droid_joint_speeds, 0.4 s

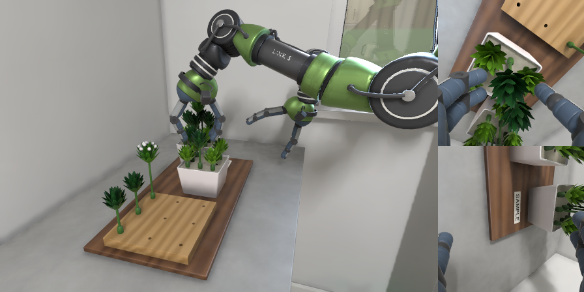R joints 6 -19 129 0 -106 0, 436 -257 945, 69 -7 -72, 71 -7 70, 126, tips 0 -75 146, 12 74 147, -12 74 147. L joints -35 33 77 -27 -79 -130, 624 -113 1001, 2 -10 -99, 97 26 0, 52, tips 0 35 146, 12 -34 147, -12 -34 147. Torso joints 696. Base. Camera 539 500 1216, 5 -93 -37, -100 -6 0

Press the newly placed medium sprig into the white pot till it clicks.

[0.00, 0.00, 0.00, 0.00, 0.00, 0.00, 0.00, 0.000, 0.000, 0.000, 0.000, 0.000, 0.000, 0.000, 0.000, 0.000, -0.04, 0.01, 0.18, -0.01, -0.19, -0.06, 0.61, 0.000, 0.000, 0.000, 0.000, 0.004, 0.000, 0.000, 0.000, 0.000, 0.000, 0.000, 0.000, 0.000]
